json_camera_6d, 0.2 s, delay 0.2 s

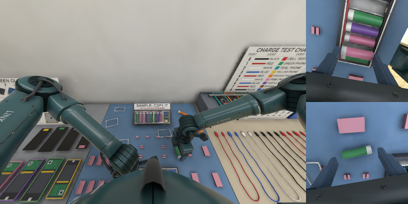R 130 241 517, 0 75 66, 17 65 -74, 80. L -78 309 416, 0 74 67, 1 67 -74, 65. Base. Head 0 41. Camera 564, 0 -75 -66
{"right": {"position": [0.130, 0.241, 0.517], "rotation": [0.986, -0.112, 0.127, 0.169, 0.654, -0.737], "gripper": 0.080}, "left": {"position": [-0.078, 0.309, 0.416], "rotation": [1.000, -0.005, 0.010, 0.011, 0.670, -0.742], "gripper": 0.065}, "base": [0.000, 0.000, 0.000], "head": [0.000, 0.721]}

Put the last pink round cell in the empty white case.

{"right": {"position": [0.130, 0.250, 0.525], "rotation": [0.986, -0.105, 0.133, 0.169, 0.656, -0.736], "gripper": 0.080}, "left": {"position": [-0.078, 0.315, 0.422], "rotation": [1.000, -0.005, 0.011, 0.011, 0.670, -0.742], "gripper": 0.062}, "base": [0.000, 0.000, 0.000], "head": [-0.002, 0.720]}
